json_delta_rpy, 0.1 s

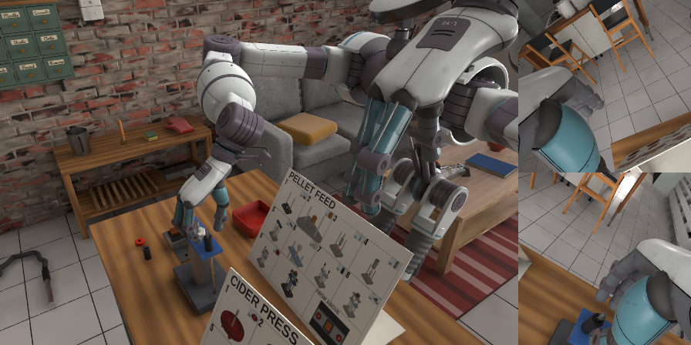R 776 104 241, 0 1 -100, 100 5 0, 36, tips 21 30 153, 34 86 154, 9 86 154. L 679 524 576, 0 0 -100, -98 -19 0, 119, tips 21 14 152, 30 -130 154, 6 -130 154. Base. Camera 989 773 793, -40 -76 -51, -87 48 -3

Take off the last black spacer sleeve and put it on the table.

{"right": {"position": {"x": -0.1, "y": 0.1, "z": -6.1}}}
